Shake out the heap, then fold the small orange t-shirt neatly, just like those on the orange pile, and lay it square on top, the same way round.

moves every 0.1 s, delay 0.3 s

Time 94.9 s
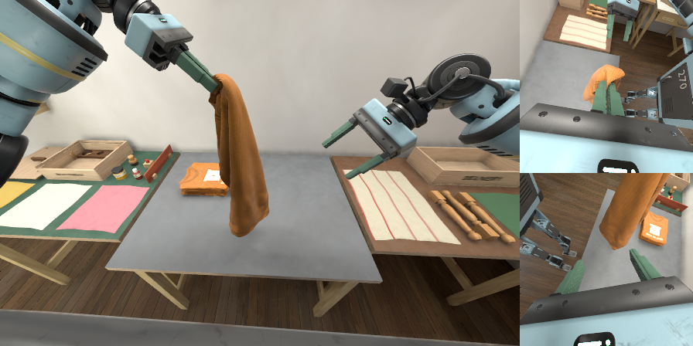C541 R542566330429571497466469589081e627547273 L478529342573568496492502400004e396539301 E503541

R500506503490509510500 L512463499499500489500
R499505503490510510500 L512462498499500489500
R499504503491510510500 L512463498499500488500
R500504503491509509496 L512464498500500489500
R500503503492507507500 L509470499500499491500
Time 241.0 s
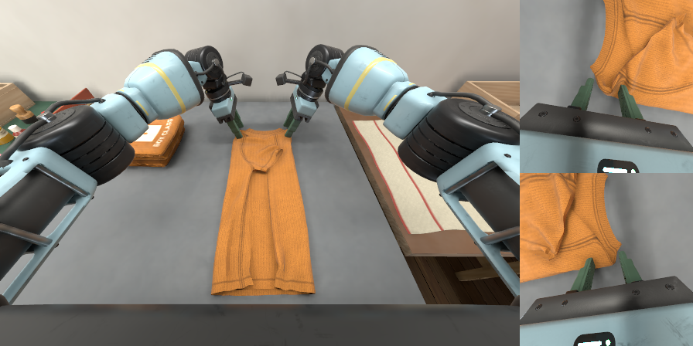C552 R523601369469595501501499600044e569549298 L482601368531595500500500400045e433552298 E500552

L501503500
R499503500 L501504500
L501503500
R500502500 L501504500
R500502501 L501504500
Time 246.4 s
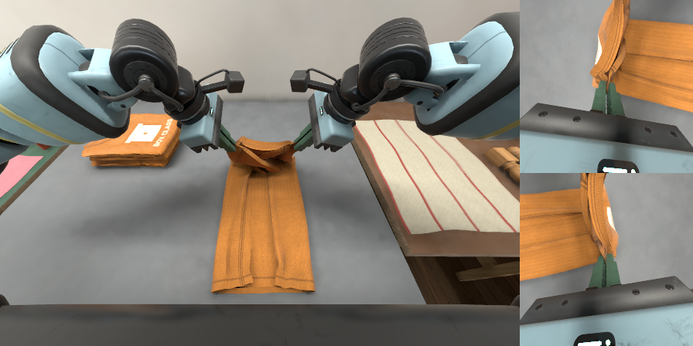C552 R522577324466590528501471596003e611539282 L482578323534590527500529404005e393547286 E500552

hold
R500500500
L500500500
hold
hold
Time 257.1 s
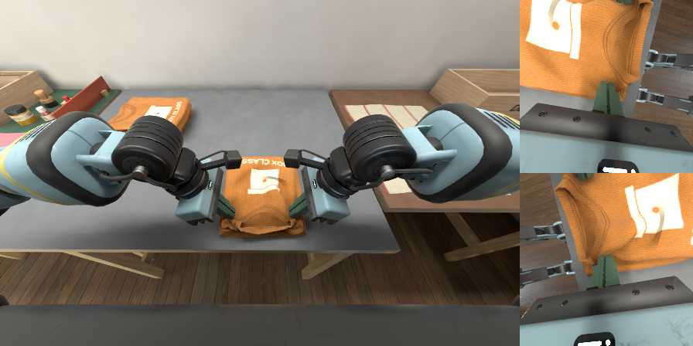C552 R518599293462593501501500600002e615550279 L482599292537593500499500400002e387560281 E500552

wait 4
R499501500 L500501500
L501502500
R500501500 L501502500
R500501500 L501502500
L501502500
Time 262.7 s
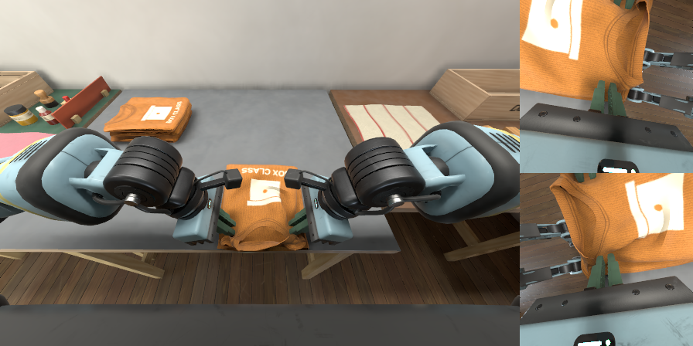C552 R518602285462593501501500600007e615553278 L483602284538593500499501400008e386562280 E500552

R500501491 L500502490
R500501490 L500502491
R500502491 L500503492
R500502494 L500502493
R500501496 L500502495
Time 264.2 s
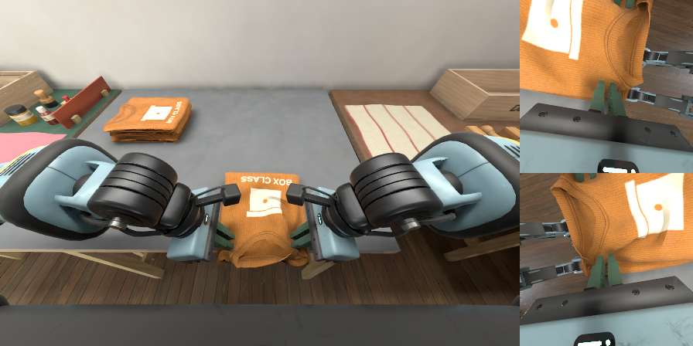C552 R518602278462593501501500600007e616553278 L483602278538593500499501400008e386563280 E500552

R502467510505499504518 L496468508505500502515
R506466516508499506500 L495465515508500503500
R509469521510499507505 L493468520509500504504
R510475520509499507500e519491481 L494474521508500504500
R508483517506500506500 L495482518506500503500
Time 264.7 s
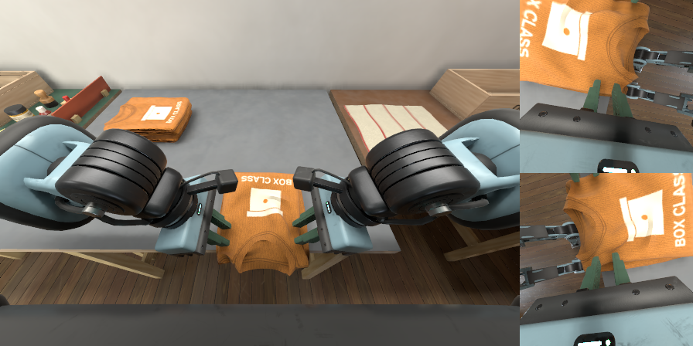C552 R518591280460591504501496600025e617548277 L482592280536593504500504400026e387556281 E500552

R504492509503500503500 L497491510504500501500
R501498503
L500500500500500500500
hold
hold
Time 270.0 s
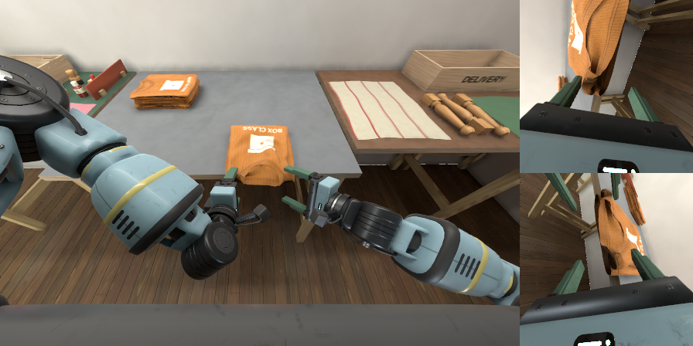C552 R517605318431531566499409542085e622596244 L482606318507542591500591458085e426534297 E500552

hold
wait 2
R499500501
R500500503 L500500503
R500500505e497502501 L500500505
R500500506e497503501 L500500506
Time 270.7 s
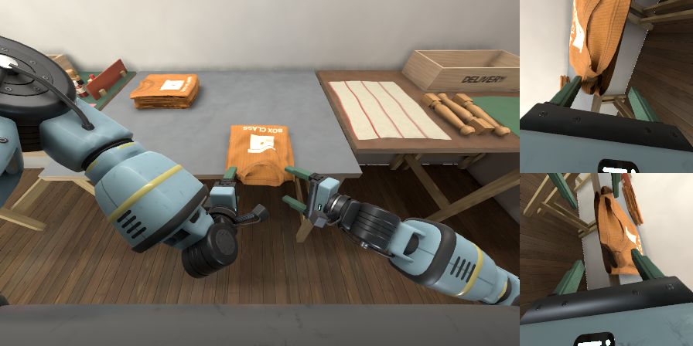C552 R517606318431530566500409541085e621598243 L482606319506541591500591459085e429532297 E500552

R499500506e497503502 L500500506
R500500506e497502502 L500500506
R500500506e498502502 L500499506
R500500506e498502502 L500499505
R500500506e497502502 L500500505
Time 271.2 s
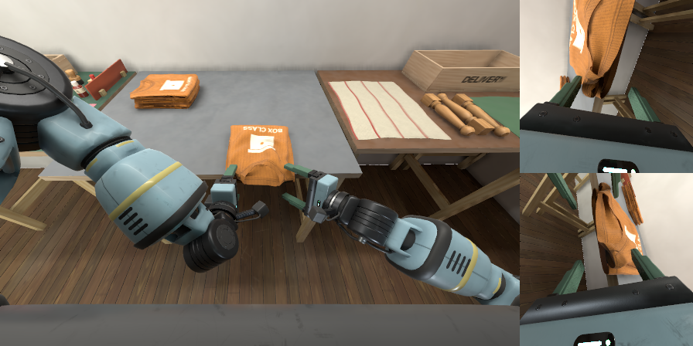C552 R517606321431530566500409541085e620599244 L482606321506541591500591459085e428531297 E500552

R500500505e497501502 L500500506
R500500506e497501502 L500500506
R500499506e497501503 L500499506
R500499506e498501503 L500500506
R500500505e498501503 L500500505
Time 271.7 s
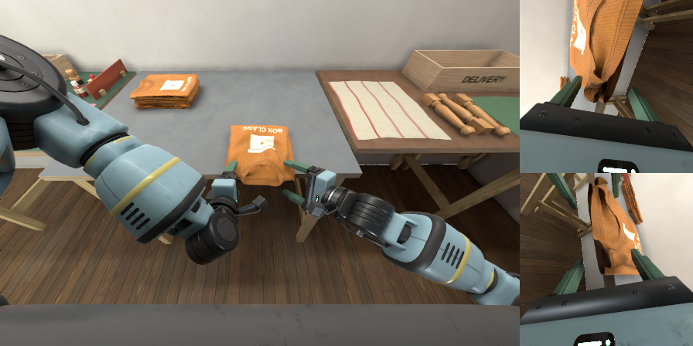C552 R517606324431530566500409541085e618599245 L482606324506541591500591459085e427531296 E500552

R500500505e497501502 L500499505
R500500506 L500499506
R499500506 L500499506
R499499505 L500500505
R500499504 L500499505
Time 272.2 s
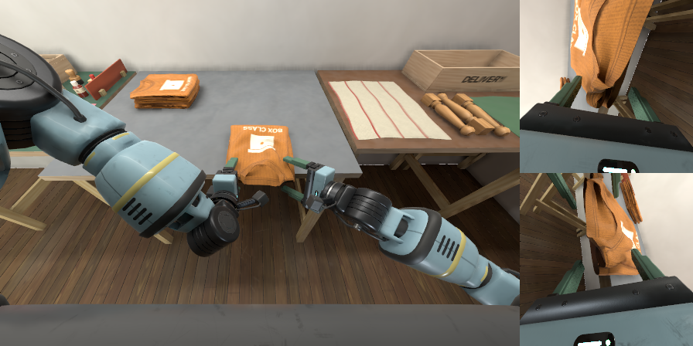C552 R517605327431530566500409541085e617600246 L482606327506541591500591459085e426530296 E500552

R500499504500500500495 L500498504501500500496
R500497502 L500497502
R500495500 L500496500
R500495499 L500495499
R500495499500500500491 L500495498500500500491
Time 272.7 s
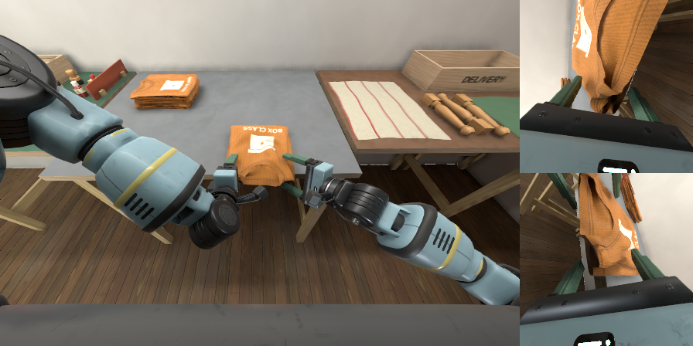C552 R517605330431530566500409541081e616600248 L482606330506540591500592460085e426529296 E500552

R501495498 L500495497
R501496496 L500496496
R500497495 L500497495
R500497495500500500482 L499497495500500500482
R500496495 L500497496
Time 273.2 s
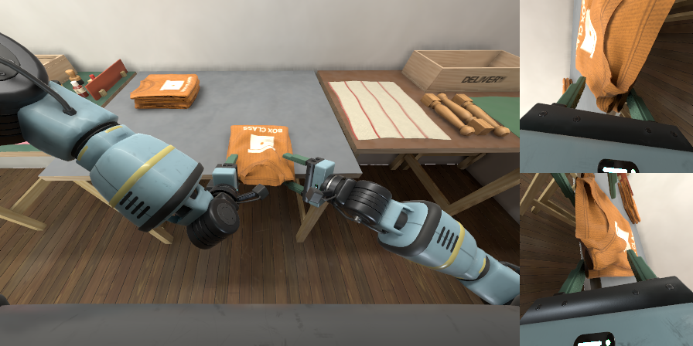C552 R517603329431530566500409541072e617599249 L482603330506540591500592460072e425528296 E500552

R500497501501500500500 L500500501
R500495502
hold
hold
hold
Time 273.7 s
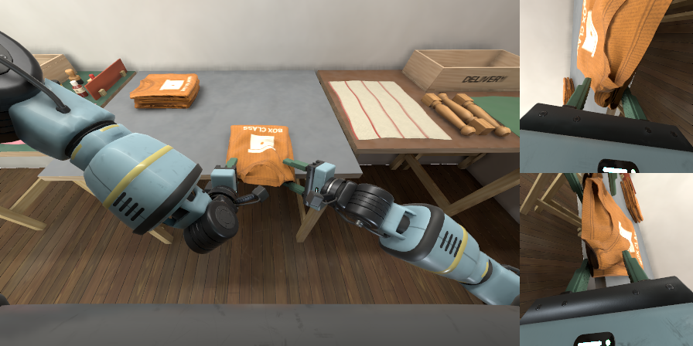C552 R517604327432532566499409542056e617599247 L481602328506540591500591460054e425527295 E500552

hold
R500494502502500502490 L501501501500500500493
R500493501503500502500 L501501500
R500493498504500502497 L501498499501500500505
R500489498504500502505 L501497498
R500491497 L500498498
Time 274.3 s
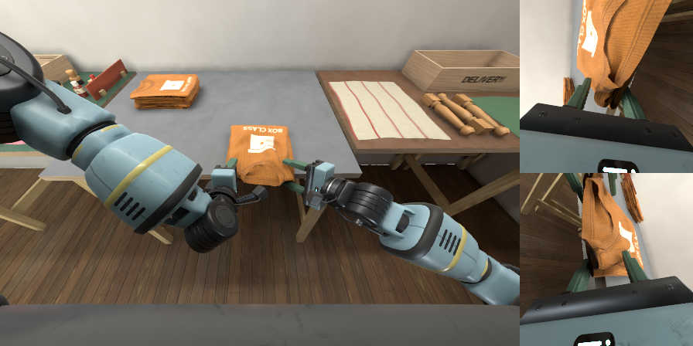C552 R517604328432532566499410543055e617599248 L481603328506541591500591459049e425527296 E500552

hold
hold
hold
hold
hold
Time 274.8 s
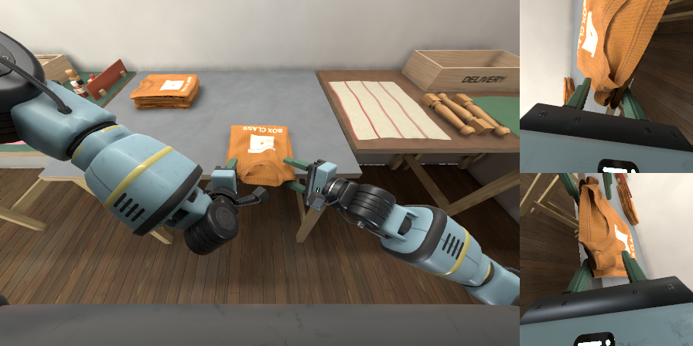C552 R517601327431529567500408540054e617600247 L482602327506540591500592460054e425527296 E500552

R500500500
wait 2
R500499500 L500499500
R500497499 L500497500
R500495499 L500495499
R500494499 L500495499
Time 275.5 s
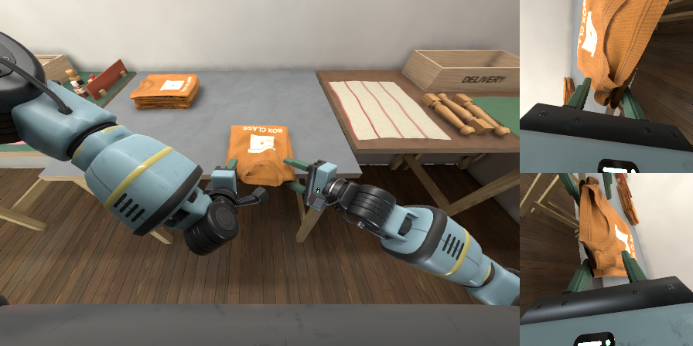C552 R517602327431529567500408540054e617600246 L481602327506540591500592460054e425527296 E500552

R500494499 L500495500
R501495500 L500495500
R500495500 L499495499
R500494499499500499500 L499495499
R500494499 L500495499
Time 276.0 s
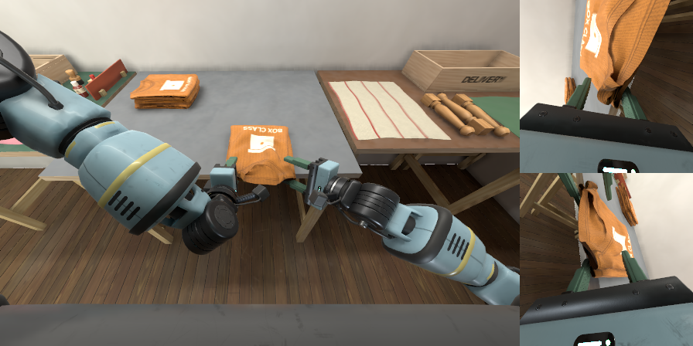C552 R517599326431529567500408540054e617599247 L482599327506540591500592460054e424526295 E500552

R500496500 L500496500
R500498500
L500499500
hold
hold
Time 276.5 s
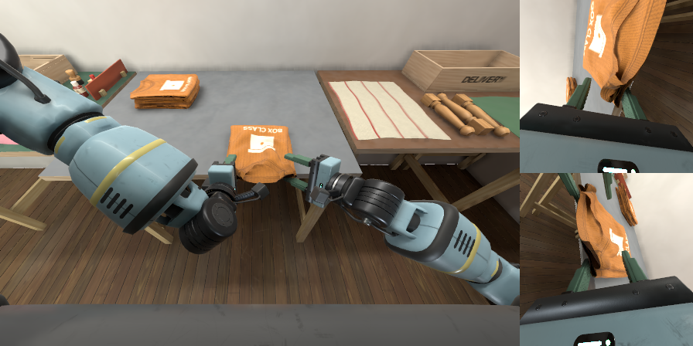C552 R517596326431530566500409541054e618598248 L481597327506540591500592460054e423524294 E500552

hold
R500502501500500500460 L500502501499500500460
R500503501500500500460 L500503501499500500460
R500502500500500500460 L500502500500500499460
R500500500 L501501500500500500490
L500500500500500500491
R500500500500500500460 L500500500500500500494
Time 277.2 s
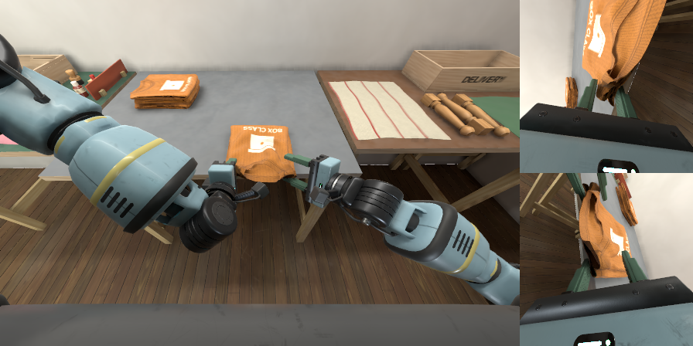C552 R517597326431530566500409541054e618598248 L481598327506541591500591459025e423524294 E500552

R500500500500500500464 L500500500500500500493
hold
hold
hold
hold
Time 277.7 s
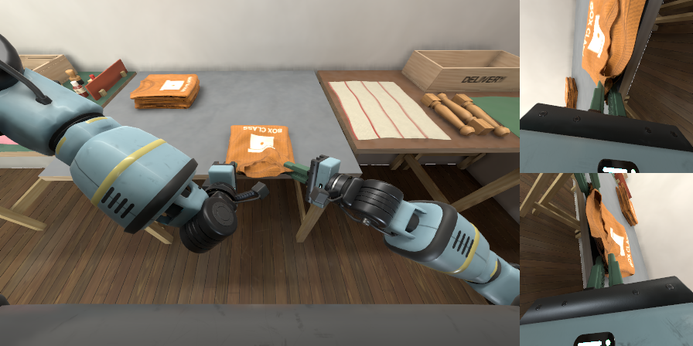C552 R517597326431530566500409541007e618598248 L481598327506541591500591459009e423524295 E500552

hold
hold
hold
L500500499
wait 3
R500494501498500500500 L500494501498500500500
R500487503496500500500 L500486502496500500500
R500479505493500500500 L500479504493500500500e486475490
R500474507491499500500 L500474506491500500500e479478488
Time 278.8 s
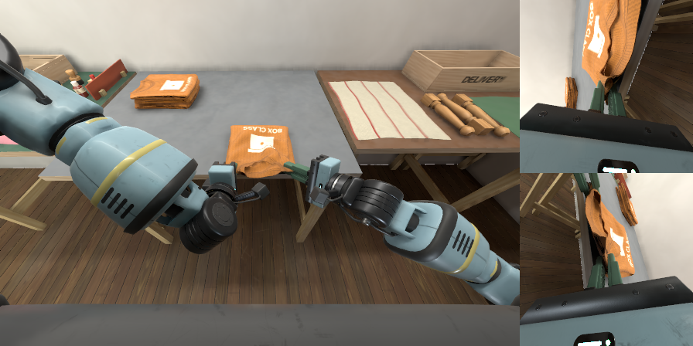C552 R517597326431530566500409541007e618598248 L481598326506541591500591459009e423524295 E500552

R500472508490499499500 L500471507490500500500e473484487
R500472509490500499500 L500472508490501499500e473492488
R500472510490500500500 L500472509490501499500e476494489
R500472511490500500500 L500471510490500499500e483491489
R500473512490500500500 L501472511491500500500e486495492
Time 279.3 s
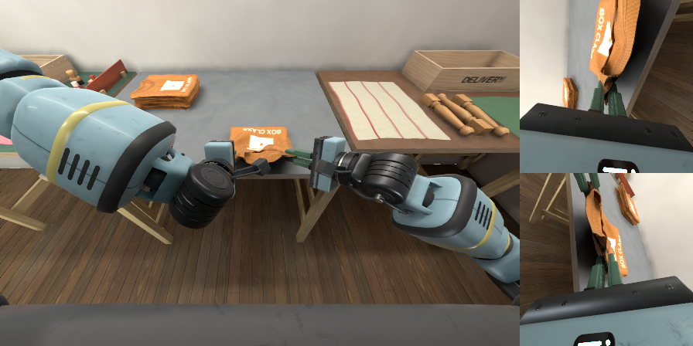C552 R517586329431538561500415553007e618590258 L481586329506553585500585447008e414515289 E500552

R500473513491500500500 L501473513491501500500e489498494
R499474514491500500500 L500474515491501500500
R500475515490500499500 L500473515491500499500
R500475516490500499500 L501474515491500499500e500500500
R500475516491500500500 L500476517491500500500e502504503
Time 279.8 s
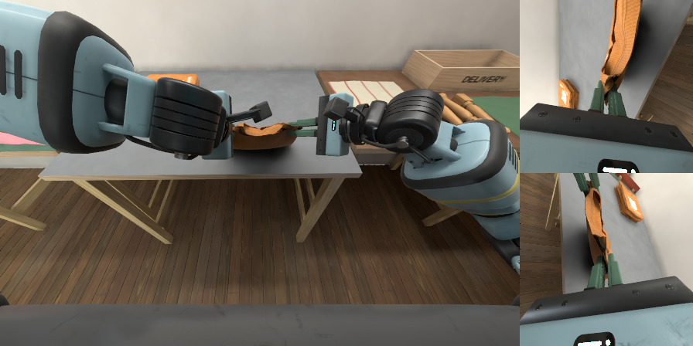C552 R517570335431549554500426567007e614579271 L481571335507567574500574433008e405512284 E500552

R500477519491500500500 L499478519491500500500
R500478520491500500500 L500478520491500500500
R500478521492500500500 L501478521491500500500
R500479521492500500500 L501478521492500500500
R500478520491500500500 L501477520492500500500
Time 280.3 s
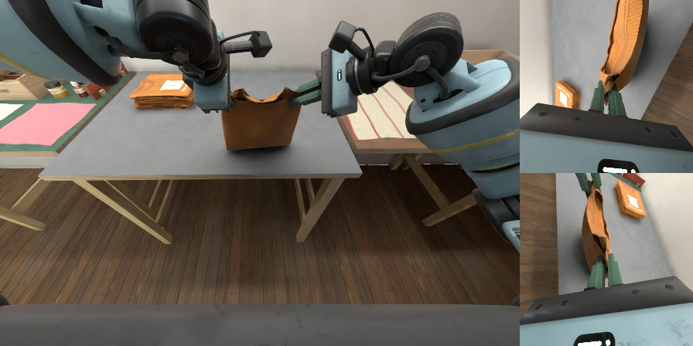C552 R517557344431558544500439579007e606568282 L481557344507579561501561421008e405510284 E500552

R500477519491501499500 L500477519492500500500
R500475517492501499500 L500475516492500499500
R499475514492500500500 L500475514492500500500
R500479510493500500500 L500478510494500500500
R500485507496500500500 L500484507496500500500
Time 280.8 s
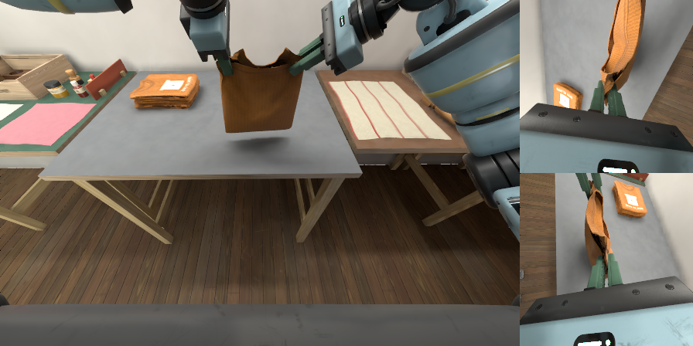C552 R517545355431564534499453588007e596555290 L481545355507588547501547412008e415509287 E500552

R500491504498500500500 L500491504
L500497501
hold
hold
hold
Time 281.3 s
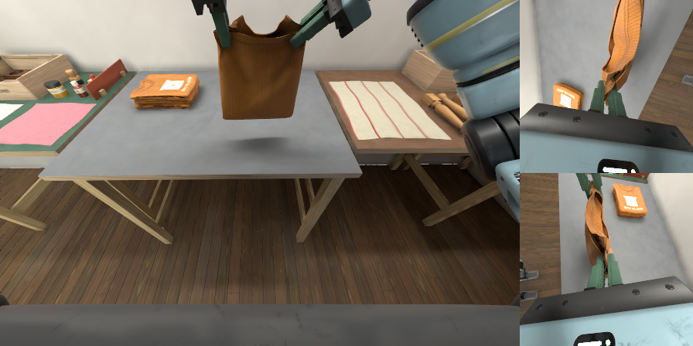C552 R517535361431567527499462593007e588544294 L481535360507592538501538407008e425507288 E500552

hold
hold
hold
hold
hold
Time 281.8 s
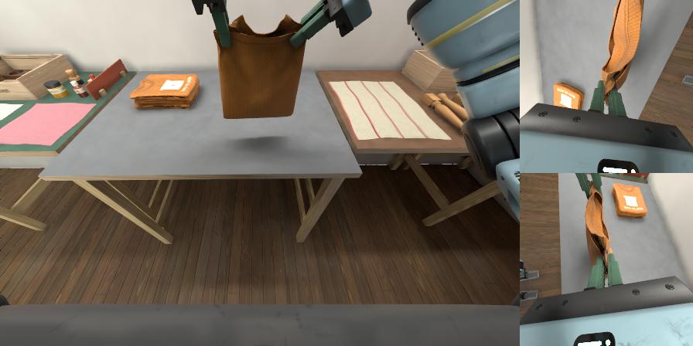C552 R517535361431567527499462593007e588544294 L481535360507592538501538408008e425507288 E500552

hold
hold
hold
hold
hold
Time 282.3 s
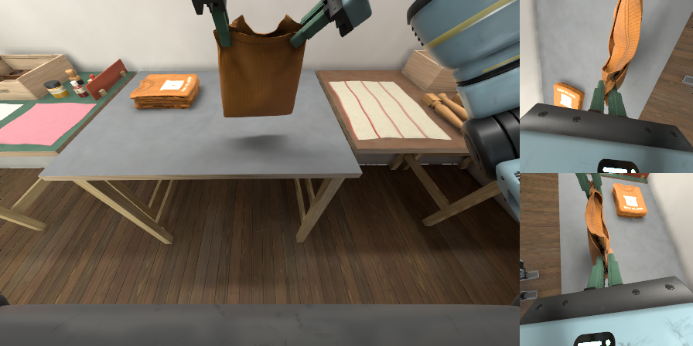C552 R517535361431567527499462593007e588544294 L481535360507592538501538408008e425507288 E500552

hold
R501500499501503500500 L501500502501503500500
R502500497502505500500 L502500504503505500500
R504500496504508499500 L503500506505508499500
R504500495506510499500 L504499508506510499500
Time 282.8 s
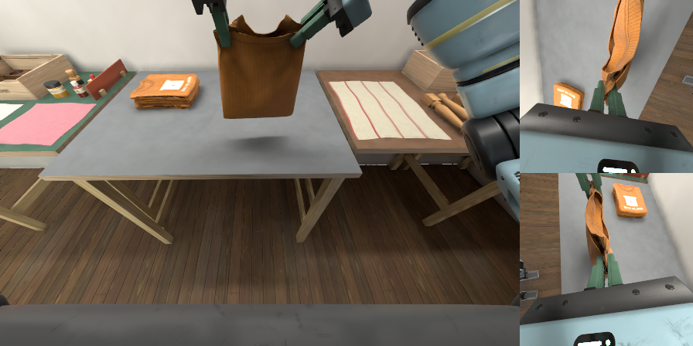C552 R517535361431567527499462593007e588545294 L481535360507592538501538408008e425507288 E500552

R504500494507511500500 L504499509506511499500
R504501494507511500500 L506499509507511499500
R504500495506511499500 L506500509507511499500
R503499495506511499500 L505500508507511499500
R502500495507511499500 L505500508507510499500
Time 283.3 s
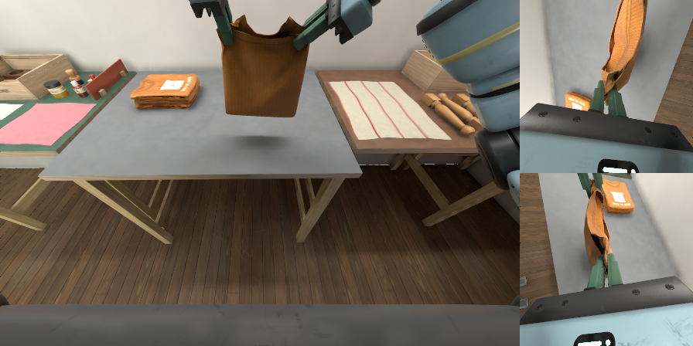C552 R519535358437565543513454588007e595548291 L483535364514589544487546412008e422508288 E500552

R502501495507511498500 L507499508507511498500
R502500495506511497500 L508499508507511497500
R501499495506511497500 L507499509507511497500
R501500495506512497500 L507500509507511497500
R502500496507512497500 L508499508507511496500
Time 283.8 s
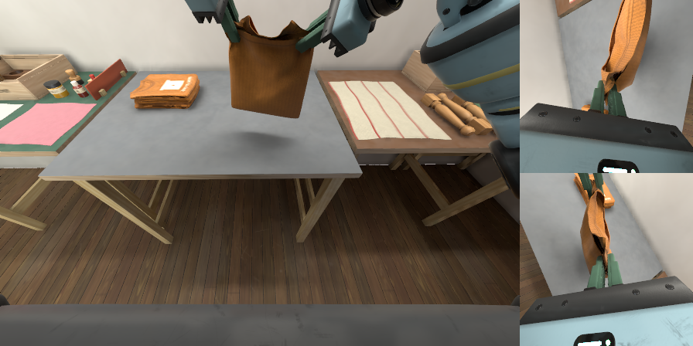C552 R520535356450559563529442577007e600549289 L486535368526582551471557423008e419512289 E500552

R501499496507511497500 L508500507506511497500
R501499496506511497500 L508499507506511497500
R500500496506511496500 L509500508506511496500e499509503
R500500496506511496500 L508500508506510495500
R500500496505511495500 L509500507506511495500
